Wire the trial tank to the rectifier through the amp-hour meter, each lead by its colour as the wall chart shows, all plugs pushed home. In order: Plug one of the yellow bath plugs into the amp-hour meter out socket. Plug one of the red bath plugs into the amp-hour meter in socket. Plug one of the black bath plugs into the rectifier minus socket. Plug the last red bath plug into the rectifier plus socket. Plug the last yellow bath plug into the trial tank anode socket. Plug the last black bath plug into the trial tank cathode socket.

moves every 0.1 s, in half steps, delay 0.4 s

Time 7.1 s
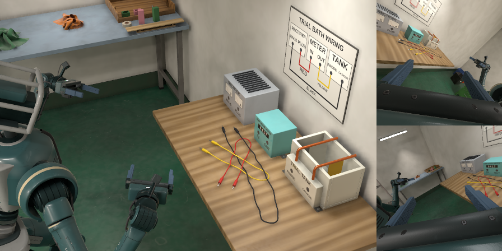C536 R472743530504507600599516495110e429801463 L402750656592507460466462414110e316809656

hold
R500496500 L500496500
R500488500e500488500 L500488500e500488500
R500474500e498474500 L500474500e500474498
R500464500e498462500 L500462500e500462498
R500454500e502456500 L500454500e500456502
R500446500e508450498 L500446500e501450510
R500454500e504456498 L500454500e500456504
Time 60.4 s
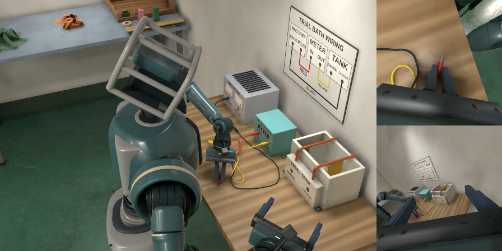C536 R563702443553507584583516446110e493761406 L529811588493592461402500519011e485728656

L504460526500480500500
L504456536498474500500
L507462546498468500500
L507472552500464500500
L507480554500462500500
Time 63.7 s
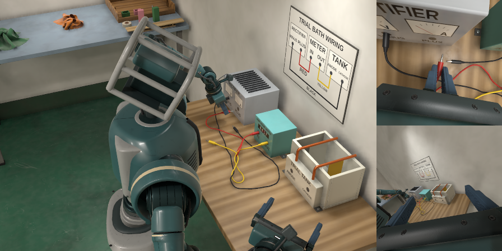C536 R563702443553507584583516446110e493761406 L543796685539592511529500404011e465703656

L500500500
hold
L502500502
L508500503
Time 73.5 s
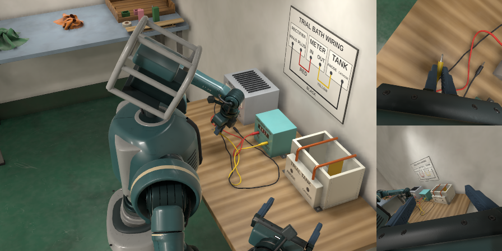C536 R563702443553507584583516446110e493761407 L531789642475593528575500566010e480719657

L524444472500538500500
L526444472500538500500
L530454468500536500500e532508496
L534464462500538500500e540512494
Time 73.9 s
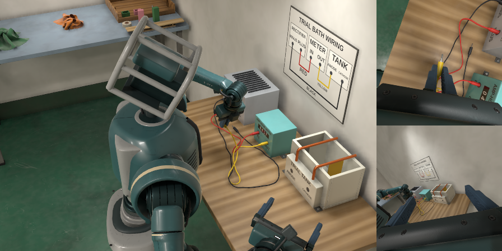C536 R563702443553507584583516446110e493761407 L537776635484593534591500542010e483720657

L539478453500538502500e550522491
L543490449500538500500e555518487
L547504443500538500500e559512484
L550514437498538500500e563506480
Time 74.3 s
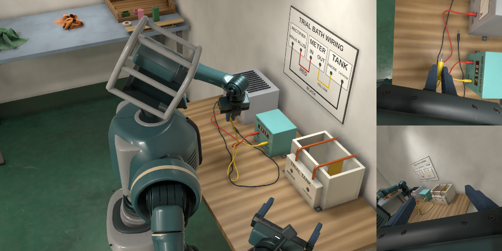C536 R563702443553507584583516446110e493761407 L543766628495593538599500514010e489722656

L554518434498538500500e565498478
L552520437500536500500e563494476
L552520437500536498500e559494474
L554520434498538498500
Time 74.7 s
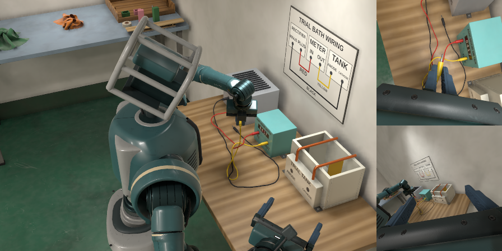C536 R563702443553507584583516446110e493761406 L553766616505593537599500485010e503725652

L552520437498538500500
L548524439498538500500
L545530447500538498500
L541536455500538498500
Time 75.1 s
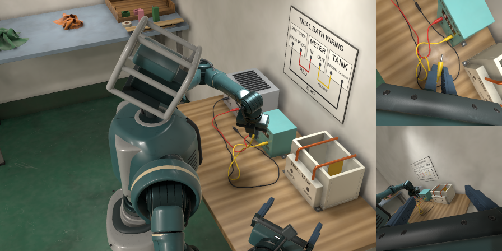C536 R563702443553507584583516446110e493761406 L565770601516593534591500458010e517725646

L536544464498538500500
L532550470498538500500
L527554478500538498500
L521558483500536498500
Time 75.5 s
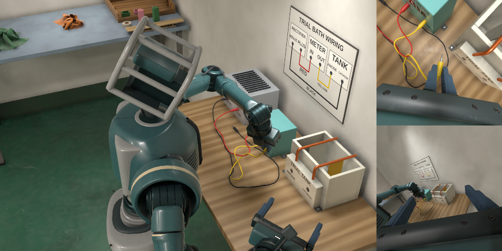C536 R563702443553507584583516446110e493761406 L575777589525593529574501433010e525728639

L517552487498532500500
L515546489498528500500
L513534491500522500500
L510526493500516500500
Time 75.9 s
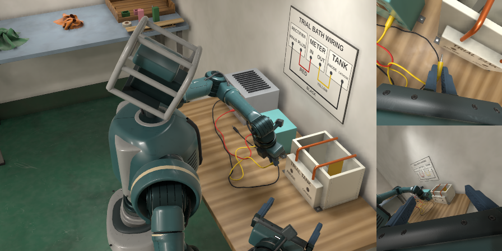C536 R563702443553507584583516446110e493761406 L581789584532593520553500415010e525733637

L504514498
L500504500
hold
hold
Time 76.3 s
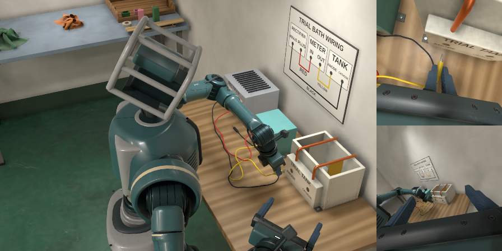C536 R563702443553507584583516446110e493761406 L584797582535593514537500407010e525735637

L510500503
L518502507
L521502509
L518500507
L514500505e506492498
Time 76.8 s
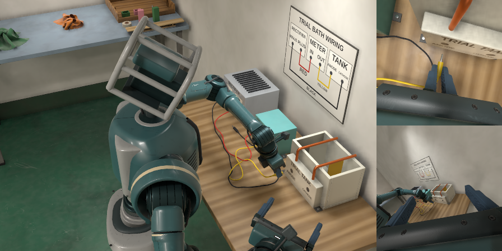C536 R563702443553507584583516446110e493761406 L584798582535593514536500407010e525735636

L512502505500500498500
L512502503
L508502503
L506502502
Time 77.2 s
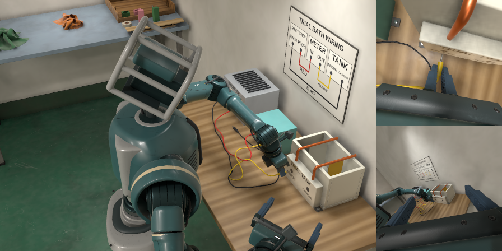C536 R563702443553507584583516446110e493761407 L588798584535593514536500407010e526735636

hold
hold
L508502503
L514502505
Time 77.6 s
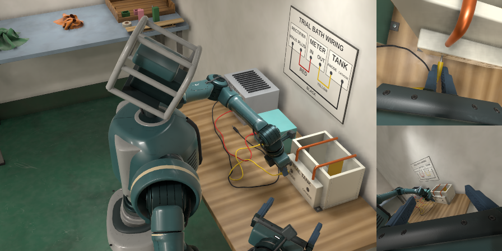C536 R563702443553507584583516446110e493761407 L590798584535593514536500407010e526734635

L518502507
L518502507
L520502507
L523500509
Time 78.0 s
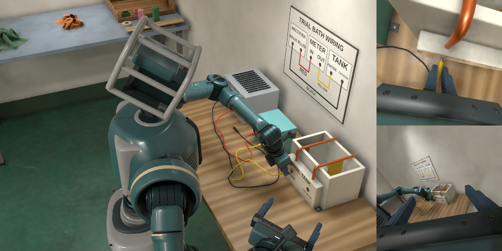C536 R563702443553507584583516446110e493761407 L592798585535593514536500407010e527734635

hold
L514500505
L506500502
L498500498
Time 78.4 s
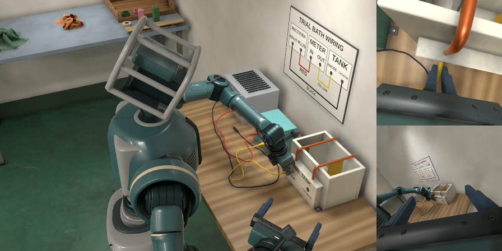C536 R563702443553507584583516446110e493761407 L593798586534593513536500407010e527734635

L496500498
hold
hold
L496498498500500502514
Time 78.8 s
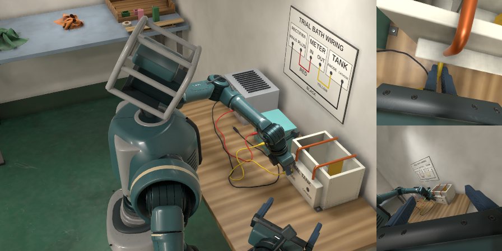C536 R564703443553507584583516446110e493761407 L594798586535593514536500407010e527735635

L496498498500500502511
hold
hold
L496494500500498500509
L486480497500494500500
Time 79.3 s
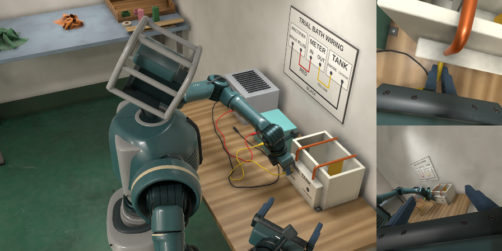C536 R564702443553507584583516446110e493761407 L593798586535593514536500407014e527735635

L472470506500486500500
L459468525500476500500
L451474547500470500500
L446484568500466500500
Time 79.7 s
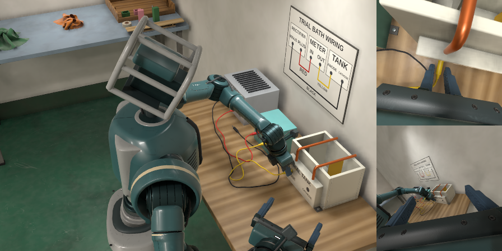C536 R563702443553507584583516446110e493761407 L592797585535593514537500407026e527734635

L445494580502464500500
L447500583502464500500
L453502585500464500500e442478536
L457504589500464500500
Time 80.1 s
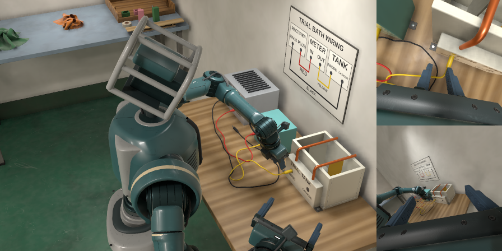C536 R563703443553507584583516446110e493761407 L583791593532593520554500416030e519731642

L461504589500464500500
L463506588500464500500
L466506590502464500500
L466508592502462502500
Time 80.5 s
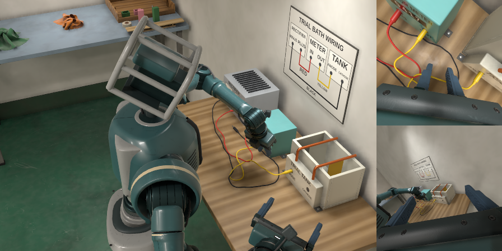C536 R563703443553507584583516446110e493761407 L572791611526592529575500434030e506727651

L466508590500464502500
L466506590500464500500
L466506590502464500500
L466506590502464500500
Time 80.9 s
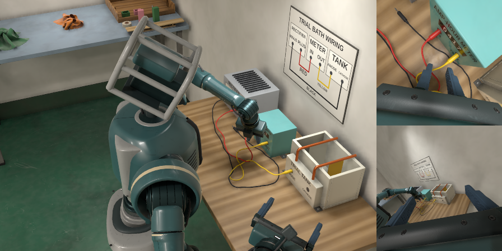C536 R563702443553507584583516446110e493761407 L564792631517592535590500457030e495724655

L471504578500468500500
L476504560500476500500
L486502537502486500500
L495500516502494500500
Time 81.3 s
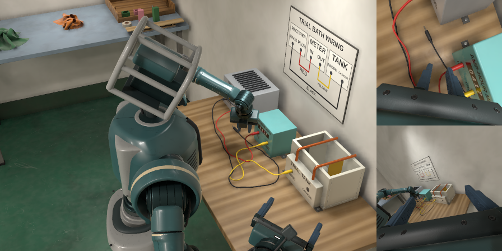C536 R563702443553507584583516446110e493761407 L557794651506592538599500484030e486720657

L498500504
hold
hold
L500504504496492500492
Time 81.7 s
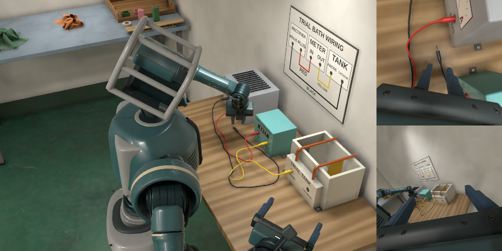C536 R563702443553507584583516446110e493761407 L553794663500592539600500500030e484719657

L501510508494482498500
L501516512490474497500
L501518516488468497500
L501520518488464497500
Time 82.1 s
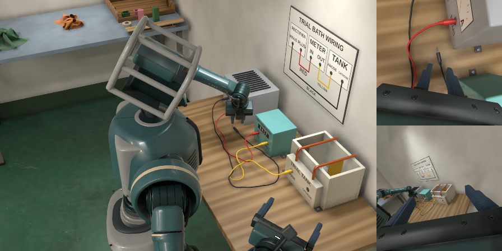C536 R563702443553507584583516446110e493761407 L552795663499592538600500502025e484719657

L501524518488466497500
L501532516490474499500
L499540514492480499500e518508497
L499542510
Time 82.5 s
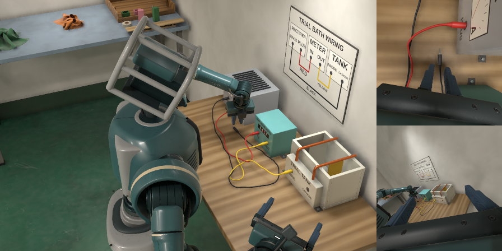C536 R563702443553507584583516446110e493761407 L553798667493595529597499526022e486721657

L498536506
L496528502500500500500
L498518504
hold
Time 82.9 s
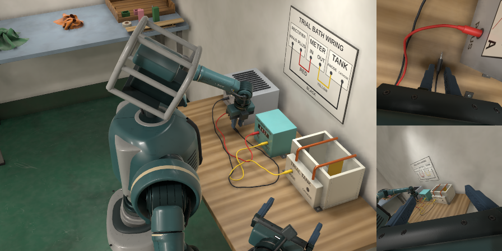C536 R563703443553507584583516446110e493761407 L553806670490597522591500540022e490723656

L500502500
L500500500500500500478
hold
hold
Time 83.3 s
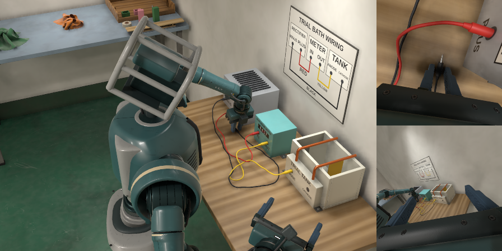C536 R563702443553507584583516446110e493761407 L552811670490597522591500541022e491724656

hold
hold
hold
L502488494500504500500
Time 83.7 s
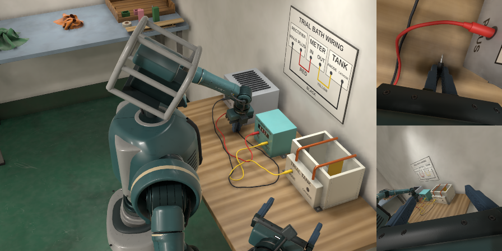C536 R563702443553507584583516446110e493761407 L552811670490597522591500541011e491724656

L501474488500508500500
L493456478500514500500
L486444469500518500500
L503444458500522500500
L523448450500528500500
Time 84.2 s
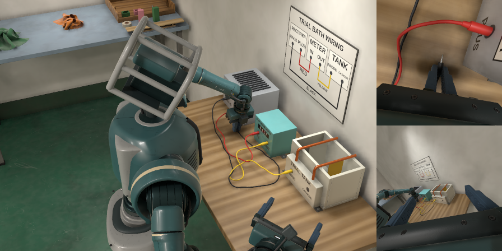C536 R563702443553507584583516446110e493761407 L553808669491597522593500538010e490723656

L524448436500532502500
L513446423498534500500
L509446413498536500500
L508448411500536500500
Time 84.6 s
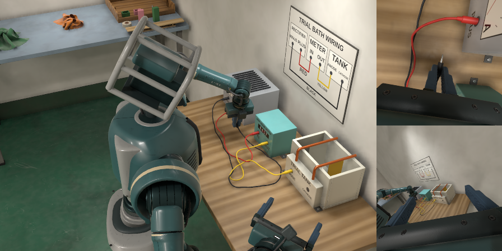C536 R563702443553507584583516446110e493761407 L553796660496597524598499521010e485719657

L512454409500536500500
L516462409498534500500
L522474406498534502500
L530488406500532502500e567516484
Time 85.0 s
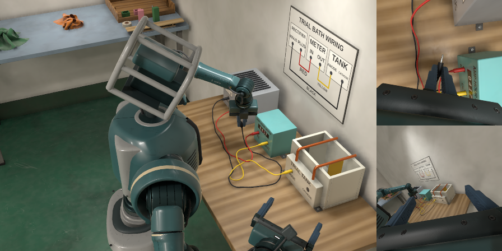C536 R563702443553507584583516446110e493761407 L555784642502597525600499494010e486718657

L538498405500530500500e577516477
L540506405498528500500
L542510403498528500500
L542510405500530498500
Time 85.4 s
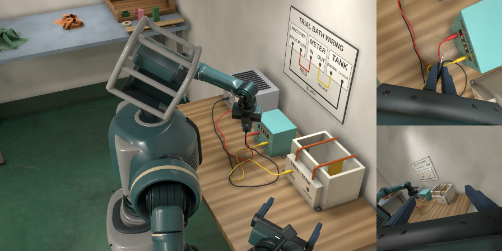C536 R563702443553507584583516446110e493761406 L560778621508597523595500468010e497721655

L542510405500530498500
L542510403498528500500
L542508403498528500500
L542508403500530500500e568510438
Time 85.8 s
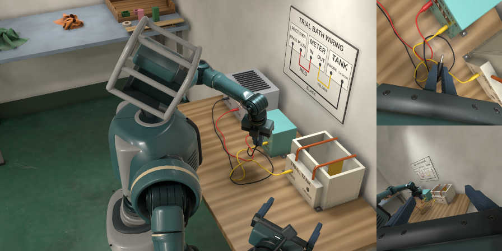C536 R563702443553507584583516446110e493761406 L569780600513597521586500448010e514726647

L540512407500530498500e562506436
L539516411498530498500
L537528422498532500500
L534538434500532500500
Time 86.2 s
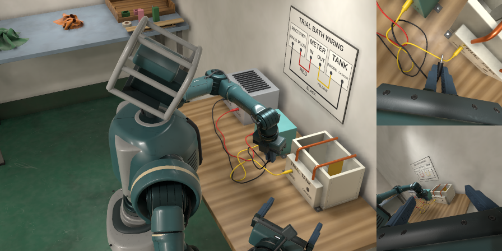C536 R563702443553507584583516446110e493761406 L578782579516597517572500431010e530730633

L527548450500530498500
L522550463498528498500
L516542475498524500500
L511532483500518500500
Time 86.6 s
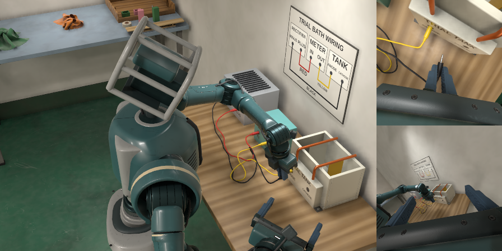C536 R563703443553507584583516446110e493761406 L586788562520597513553500415010e540733620

L505518492
hold
hold
hold
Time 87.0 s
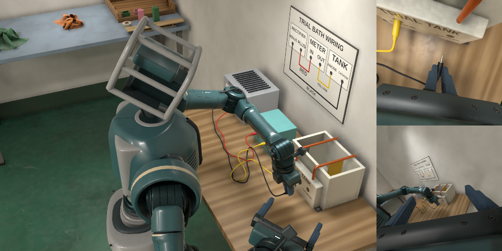C536 R563702443553507584583516446110e493761406 L590797555522597509537500407010e542737615

hold
L512500505
L527500512
L531500512
L527500510
L523500509
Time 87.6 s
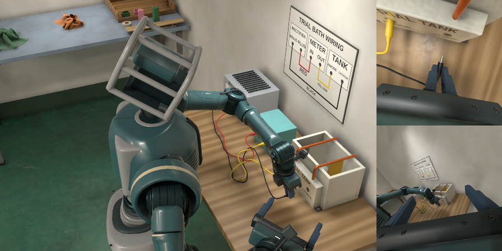C536 R563702443553507584583516446110e493761406 L590798555522597509537500407010e542737615

L520500507
L516502505
L512502505
L510502503
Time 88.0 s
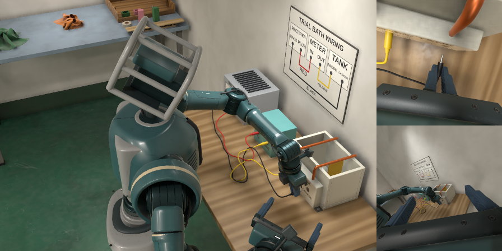C536 R563702443553507584583516446110e493761406 L597798558522597509537500407010e542736614

L508502503
hold
L502500502
hold
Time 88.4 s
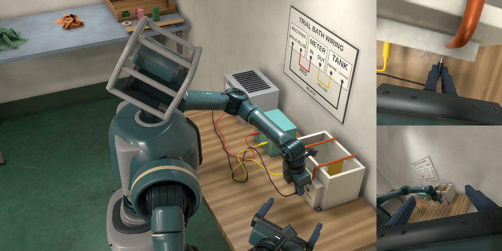C536 R563702443553507584583516446110e493761406 L600799559522597508537500407010e543736613

hold
L508500503
L514500505
L518500507
L518500507
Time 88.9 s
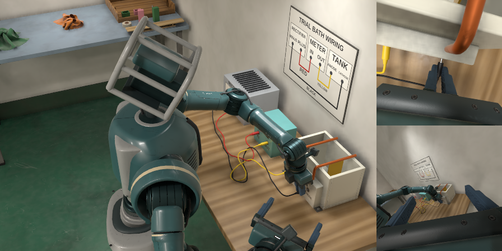C536 R563702443553507584583516446110e493761406 L601799559522597508537500407010e543736613

L520500507
L521502509
L516502505
L514502505
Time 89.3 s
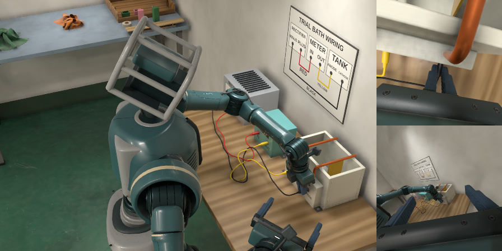C536 R563702443553507584583516446110e493761406 L603799560521597508537500407010e544736612

L506502502
L498502498500502496500
L496500498
hold
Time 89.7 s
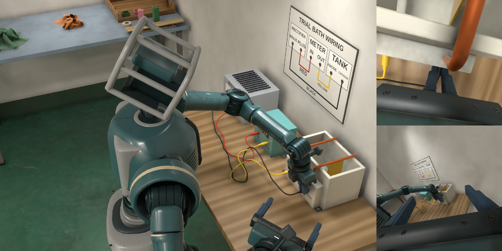C536 R563702443553507584583516446110e493761406 L604799560521597509537500407010e544736611

hold
L496500498500500500515
L496500498500500500510
hold
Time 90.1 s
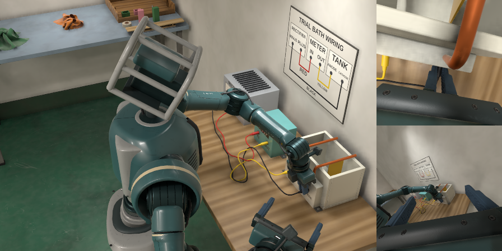C536 R564703443553507584583516446110e493761406 L604799560523597508536500407010e543736612

hold
L500498498500500500509
L492486497
L480472493500500500540
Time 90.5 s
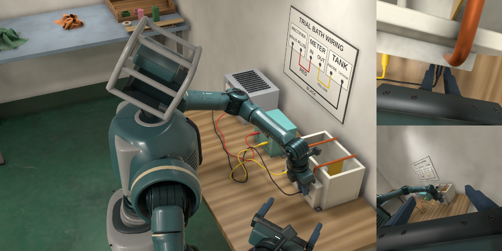C536 R563702443553507584583516446110e493761406 L603799560523597508536500407020e543736613

L466458494500500500540
L451448493
L440446496502500498500
L434448500
L432450500502500498500e488476531
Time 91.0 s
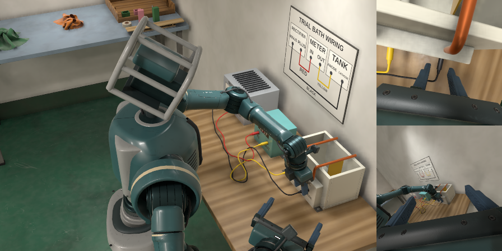C536 R563702443553507584583516446110e493761406 L599793559523597508536500407047e543734615

L430450500502502498500
L430452500502502498500
L432454502
L444462502502500500500
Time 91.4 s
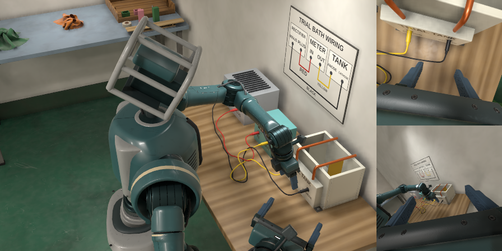C536 R563703443553507584583516446110e493761406 L585781558525596509536499407070e540730622

L460472501502500500500
L480486499
L494496500500500500500
L500500500
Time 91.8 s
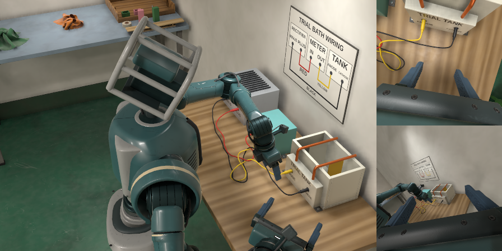C536 R563702443553507584583516446110e493761406 L570772559527596510535500406070e538726626

hold
hold
hold
hold
